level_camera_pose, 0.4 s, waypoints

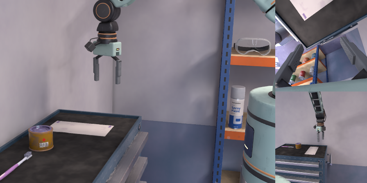R -98 265 1303, 1 100 0, -84 1 54, 80. Camera 413, 1 23 97, 100 -2 0
R475566576501600500416501554080

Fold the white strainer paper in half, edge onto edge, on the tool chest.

R455588554500600500402500521080
